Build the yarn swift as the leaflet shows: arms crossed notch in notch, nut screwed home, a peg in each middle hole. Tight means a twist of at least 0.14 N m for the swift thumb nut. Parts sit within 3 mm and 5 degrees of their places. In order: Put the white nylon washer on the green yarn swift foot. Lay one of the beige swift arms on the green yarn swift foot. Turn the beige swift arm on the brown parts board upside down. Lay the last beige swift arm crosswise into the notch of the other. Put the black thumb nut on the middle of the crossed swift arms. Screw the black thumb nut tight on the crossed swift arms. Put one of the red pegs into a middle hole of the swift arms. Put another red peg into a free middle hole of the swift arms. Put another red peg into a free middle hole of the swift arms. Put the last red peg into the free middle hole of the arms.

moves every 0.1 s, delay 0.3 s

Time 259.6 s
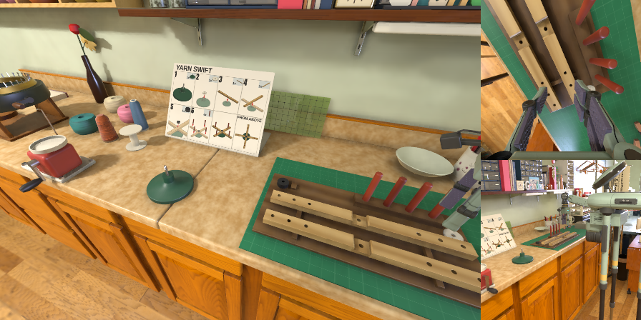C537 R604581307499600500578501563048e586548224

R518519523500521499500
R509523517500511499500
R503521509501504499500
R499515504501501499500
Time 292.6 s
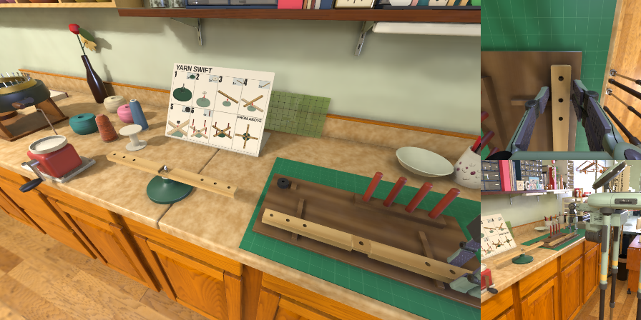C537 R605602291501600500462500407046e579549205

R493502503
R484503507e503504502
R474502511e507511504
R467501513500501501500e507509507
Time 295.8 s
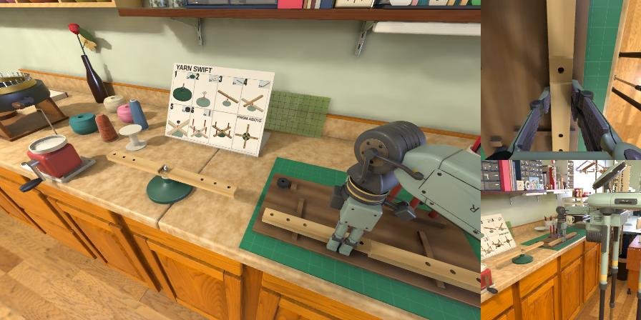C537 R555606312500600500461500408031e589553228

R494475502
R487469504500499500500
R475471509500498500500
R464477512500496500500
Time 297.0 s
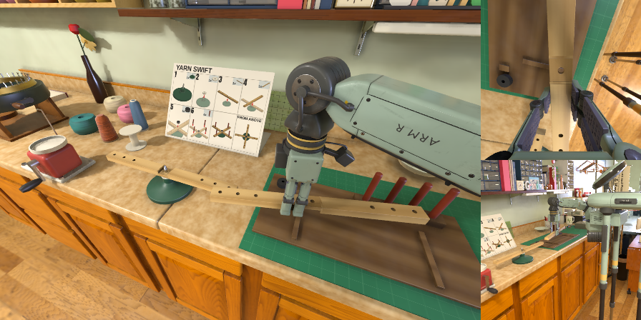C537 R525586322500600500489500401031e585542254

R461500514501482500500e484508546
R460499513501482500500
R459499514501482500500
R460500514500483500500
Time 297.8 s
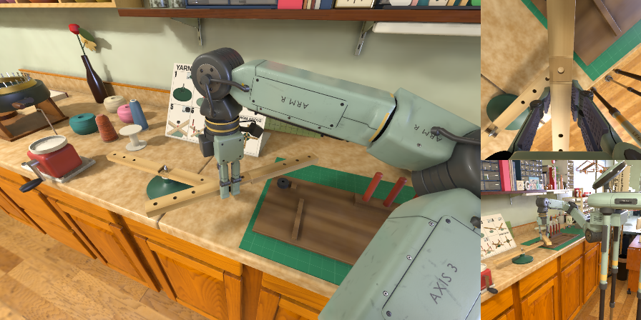C537 R489585335500600499543499410031e569542292

R460500514501482500500
R458499514501482500500
R460499514501483500500
R460500514501482501500
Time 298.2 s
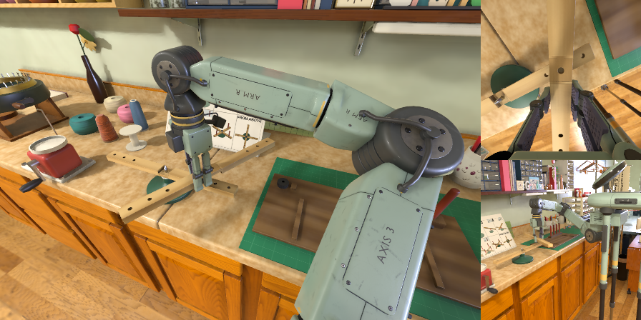C537 R471585341500600499567499426031e555543306

R461500513501483501500
R464500512501484500500e465508517
R472502510501488500500e472508513
R481504507500492500500e482505507
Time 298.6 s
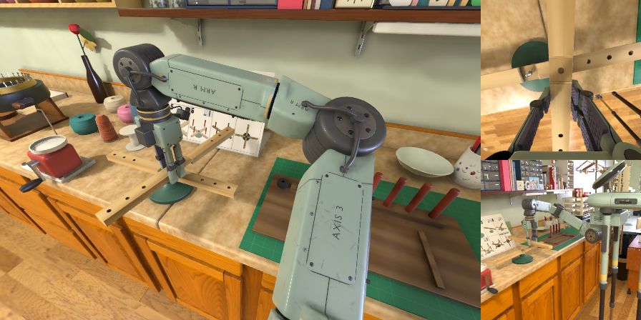C537 R453585347500600500585500447031e538544317

R491504504500496501500
R497503501
R500501500501500500500
hold
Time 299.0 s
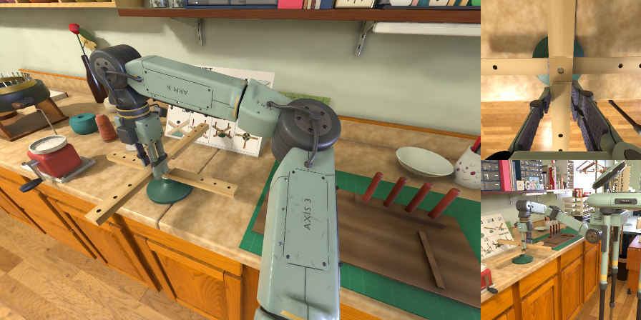C537 R442587351500600499592499462031e526546322

hold
hold
hold
R500501500
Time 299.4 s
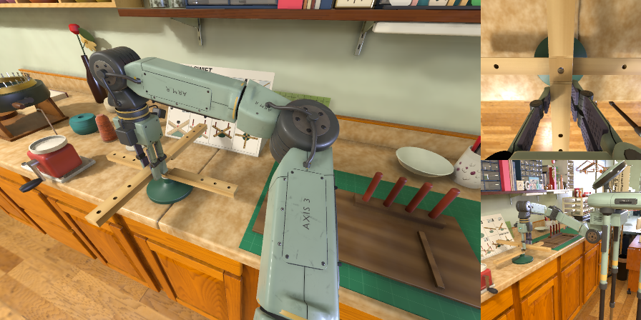C537 R442587351500600500592500462031e525547323

R499503500
R499504500
R500505499
R500505499
R500505500
R500504500
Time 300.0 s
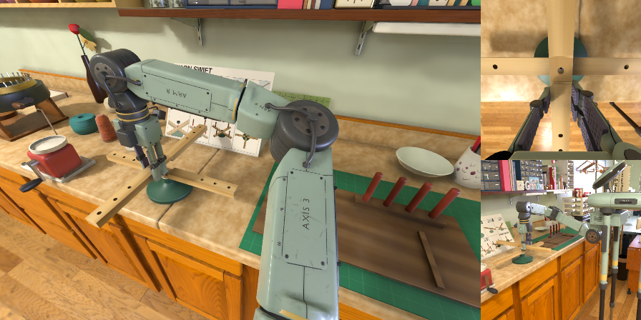C537 R442588351500600500592500462031e525547323

R500504500
R500505500
R500505500
R500505500
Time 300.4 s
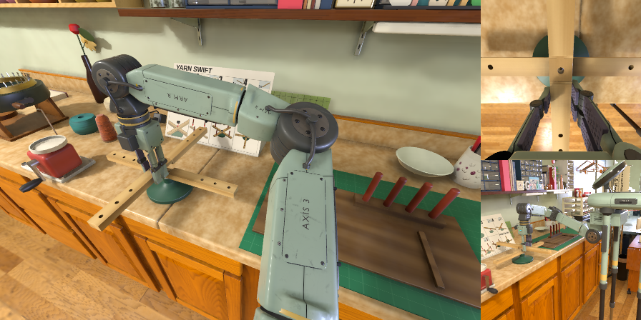C537 R442591351500600500592500462031e526548323

R500504500
R500505500
R500505500
R500505500
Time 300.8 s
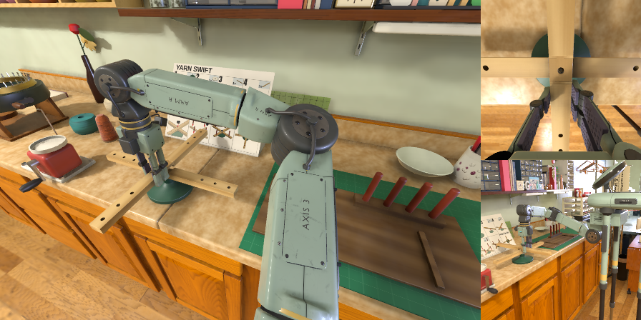C537 R442593351500600500592500462031e526549324

R500504500
R500505500
R500505500
R500503500
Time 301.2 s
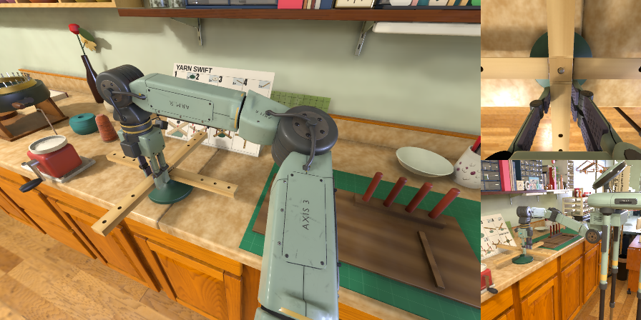C537 R442595351500600500592500462031e526550324

R500501500
hold
hold
R500500500500500500515
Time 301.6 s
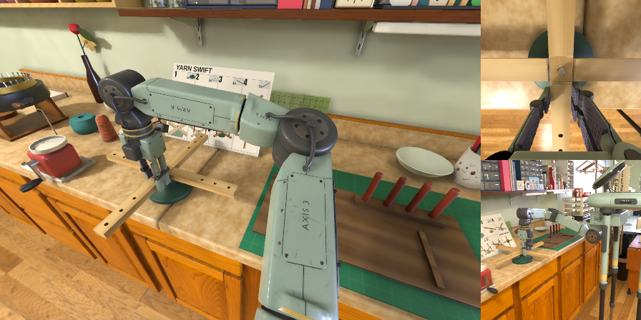C537 R442598351500600500592500462031e527551324

hold
hold
hold
hold
hold
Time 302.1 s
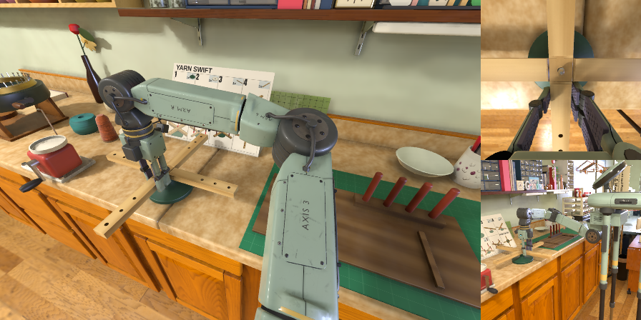C537 R442598351500600500592500462036e527551324

R500497500
R500490500
R502481500500498500500
R506472500500496500500
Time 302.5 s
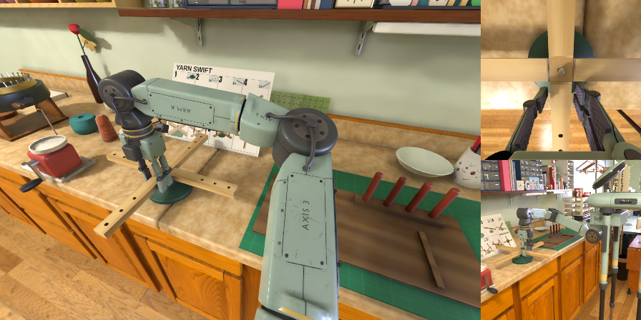C537 R442598351500600500592500462046e527551324

R517472502500490500500
R531481503500480500500
R546491505500471500500
R555498506500465500500e544519491
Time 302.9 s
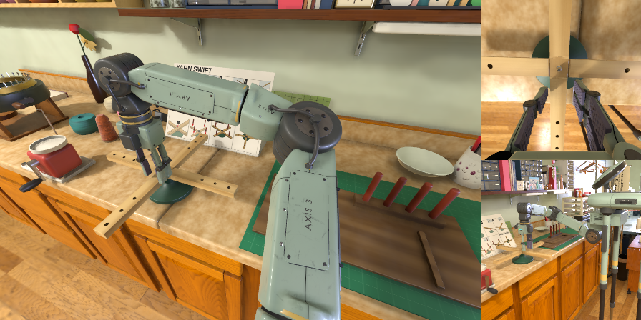C537 R444588351500600500594500466046e527548323

R560501506499462500500e545513485
R560502506499462500500e544505478
R560502505500462499500e542500473
R560502505500461499500e538504474
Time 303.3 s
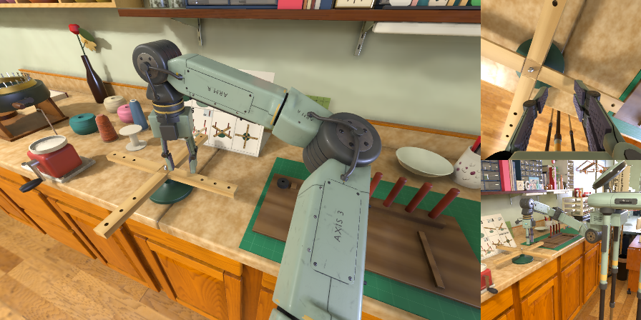C537 R464585353499600501599501511046e541551319

R561502506500461499500e536502471
R561503506500461500500e533500469
R559502505500462500500e528501471
R560502506500461499500e525499470
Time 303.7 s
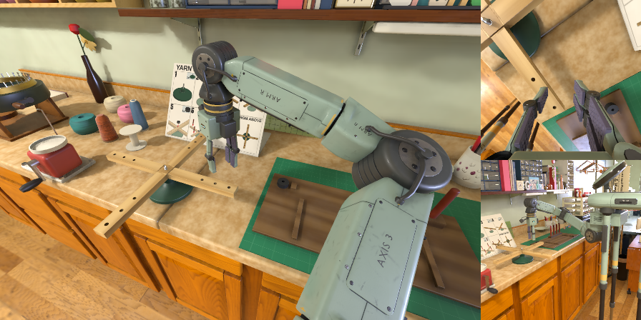C537 R491585355499600500577500564046e560553308

R557504506500463499500e521500473
R552507505500466499500e517499475
R540513504500473499500e514504481
R524520502500484499500e511510489
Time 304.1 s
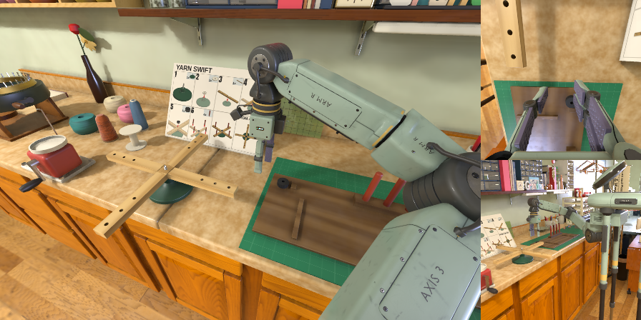C537 R517586358499600500530500596046e573553294

R511521501500492500500
R504516501
R500510500
R499504500
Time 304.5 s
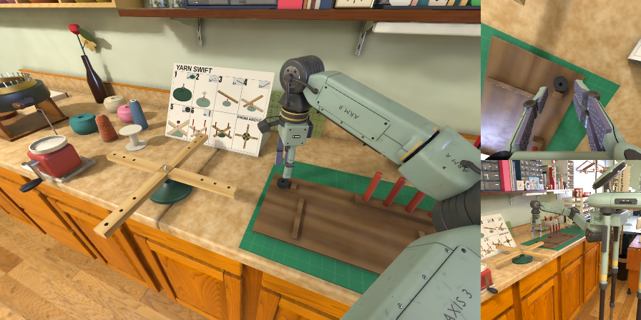C537 R532593359499600500497500600046e579556286

hold
hold
R500500500
hold
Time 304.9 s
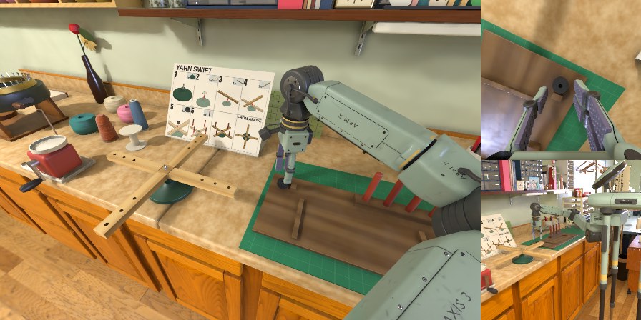C537 R533597359499600500495500600046e581559286

hold
R500505500
R499511499
R499515499
R500516499
R500512500
R500507500
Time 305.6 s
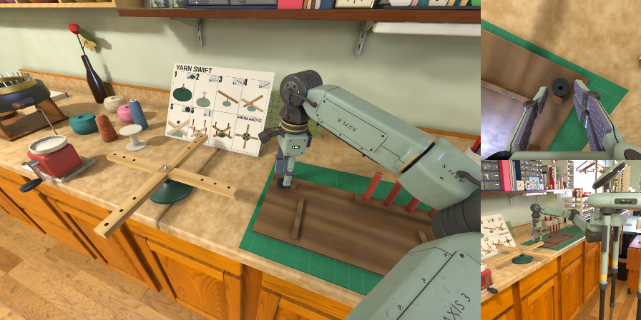C537 R532600359499600500495500600046e581560286

hold
R500501500
R500500500500500499479
hold
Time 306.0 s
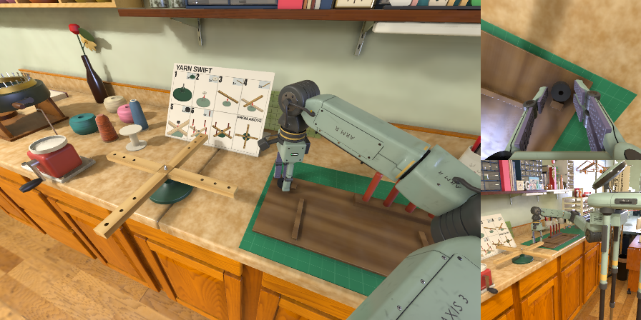C537 R532605359499600500495500600046e582562285

hold
hold
hold
hold
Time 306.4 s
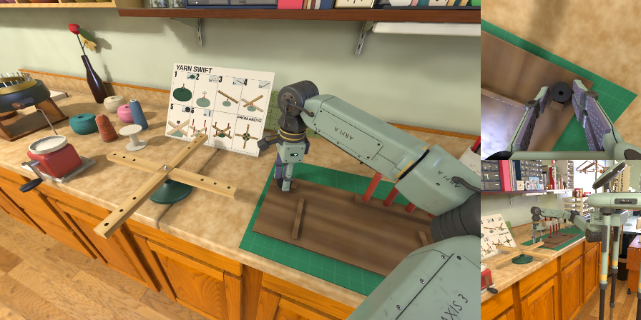C537 R532605359500600500495500600038e582562286

hold
hold
R500500500500500500490
hold
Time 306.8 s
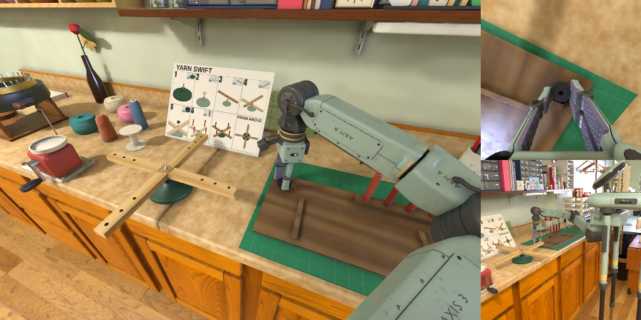C537 R532605359500600500495500600032e582562286

hold
hold
hold
R500493500
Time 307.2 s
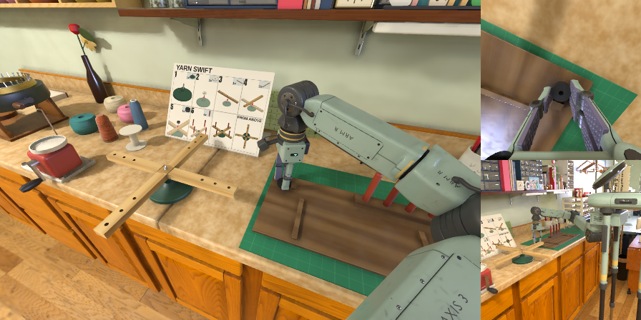C537 R532605359500600500495500600032e582562286

R499484500500499500500
R497473500500497500500
R492466501500494500500
R480466500500486500500
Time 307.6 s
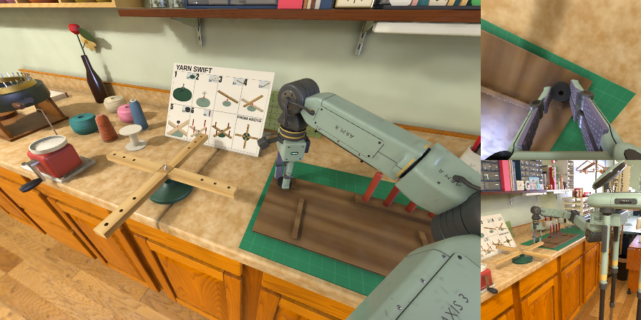C537 R532603359500600500495500600032e582561286

R468473500500476500500
R456478501500467500500
R450484501500462500500e475484523
R447489501500461500500e473484523
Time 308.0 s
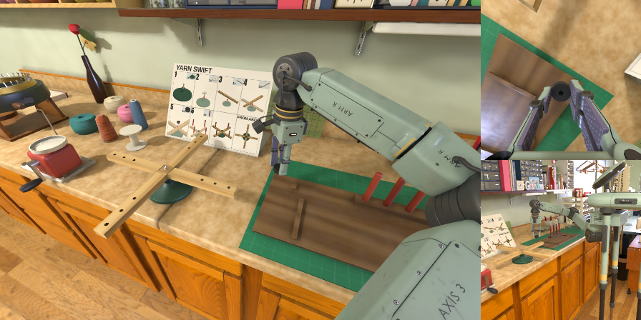C537 R526589359500600500479500598032e578555288

R445491501500460500500e471494528
R444496501500460501500e469502531
R445499501500460501500
R445500501500460501500
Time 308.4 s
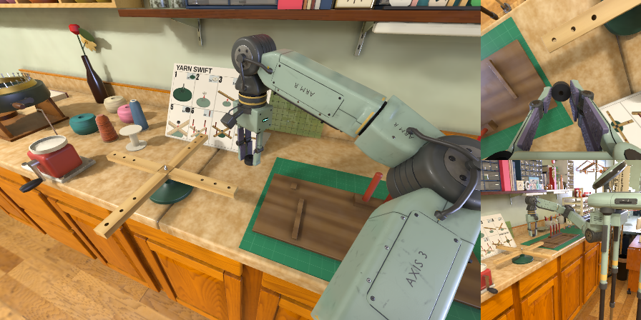C537 R504582359501600500429500571032e568550299

R444500500500459500500
R444500501501460500500
R444500501501460501500
R447500501500461501500
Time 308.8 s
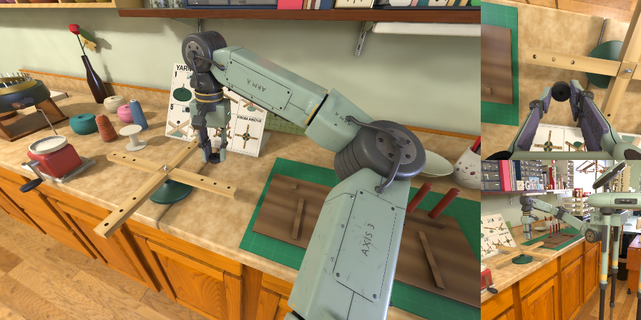C537 R479582360500600499401500517032e553551312

R449501500500463500500
R460503500501472500500
R474505500501481501500
R488504501501490501500
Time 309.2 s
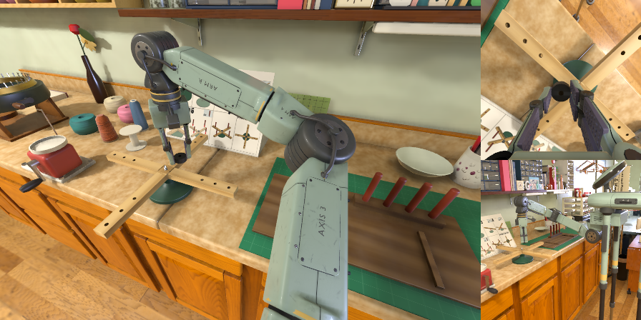C537 R456581360500600499409500458032e534553323

R497503501
R500502500
hold
hold
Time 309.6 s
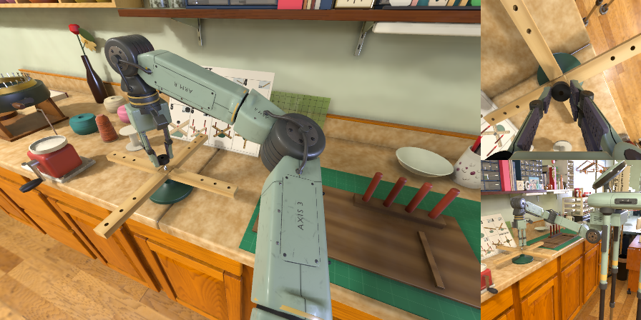C537 R446583361500600500422500437032e523554327

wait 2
R500501500
R500503501499500500500
R500504501
R500505501e502497498
R500506500e504494497
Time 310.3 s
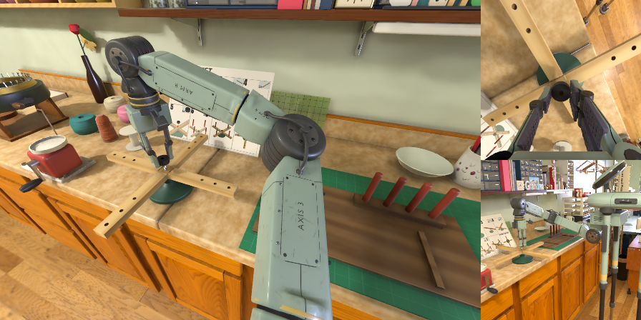C537 R446584361500600501422500437032e523555327

R500505500e504494497
R500505500e503496498
R500506500
R500504500
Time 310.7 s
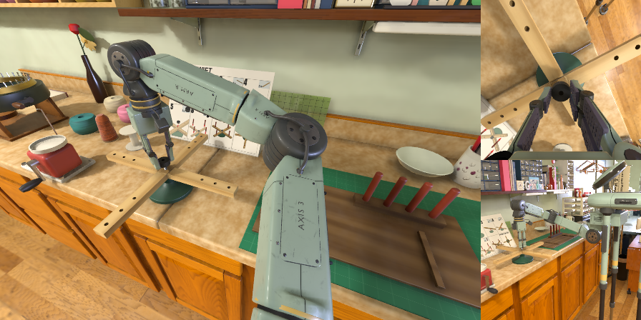C537 R446586361500600500422500437032e524554326

hold
hold
R500500499500523500500
R500500499500546500500
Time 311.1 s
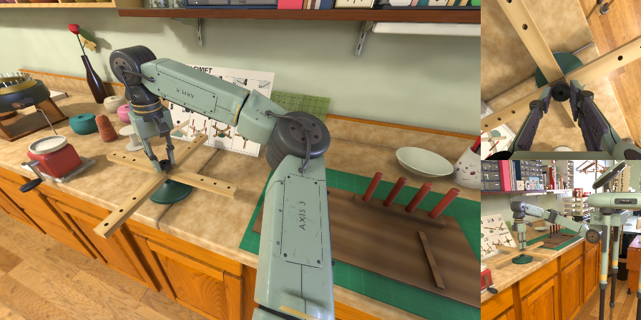C537 R446588361500600500422500437032e525553326

R500500499500555500500
R499500499500555500500
R499500499500556500500
R499500499500555500500
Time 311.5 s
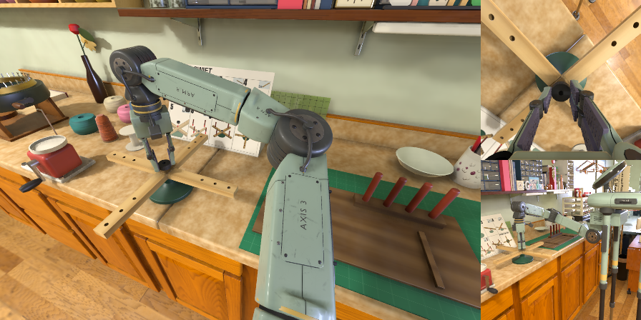C537 R446588361500600500406500467032e525551325

R499500499500556500500e500492496
R499500499500555500500e499497499
R499500499500554500500e500498499
R499500500500555500500e499501501
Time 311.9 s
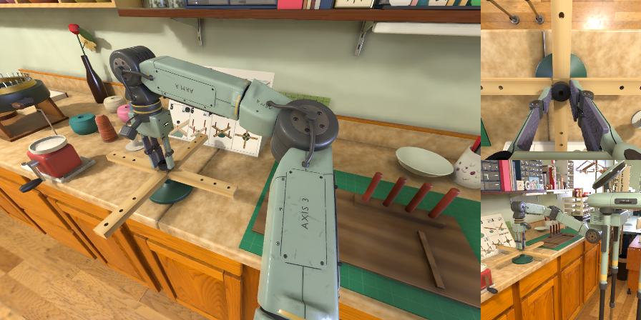C537 R446588361500600500412500548032e525546322

R498501500500556500500
R498501500500556501500e500502501
R498501500500556501500
R499500500500553500500e500501500
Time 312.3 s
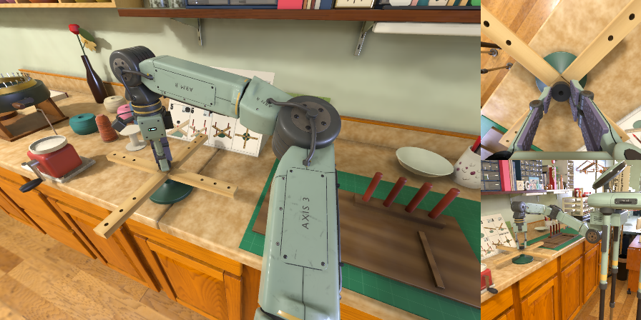C537 R446588361500600500476500597032e525545322

R499500500500540500500e500507503
R499500501500526500500
R499500501500519500500
R499500501500519500500
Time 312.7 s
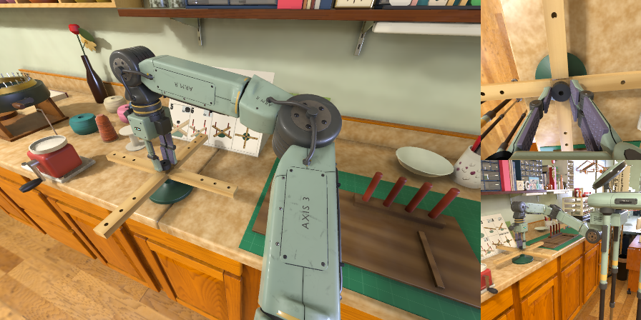C537 R446588361500600500555500584032e525545322

R499500501500519501500
R499500501500518501500
R499500501500518500500e500503502
R499500501500519500500e500509505
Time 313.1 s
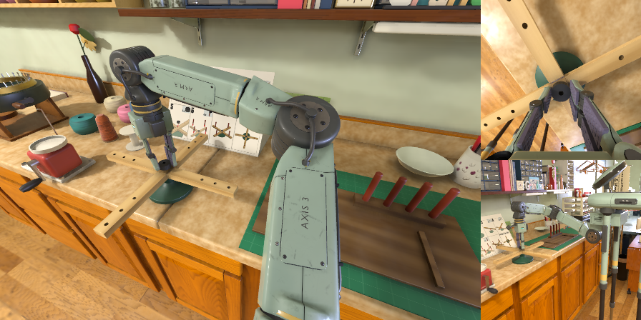C537 R446588361500600499580500560032e525545322

R499500501500519500500
R499500501501518500500
R499500501501518500500
R499500501500521500500
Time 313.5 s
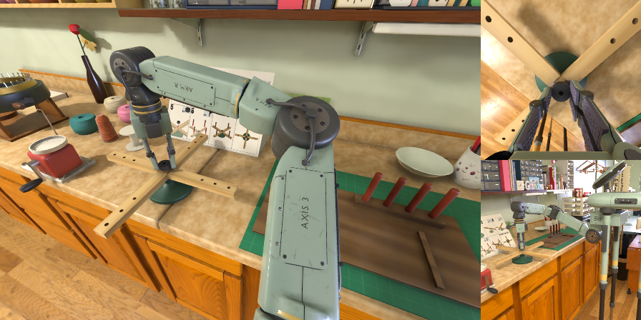C537 R446588361500600499593500536032e525546322

R499501501500534500500e500505502
R499501501501548500500e501505502
R500501501500553500500e500502501
R500501501500555500500e500500500
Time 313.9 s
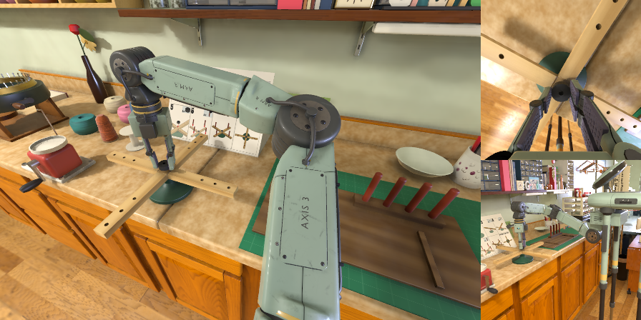C537 R446588361500600499600500508032e525544322

R500501500500555500500e500498499
R500501500500554500500e500502501
R500501500500555500500
R500501500500551500500
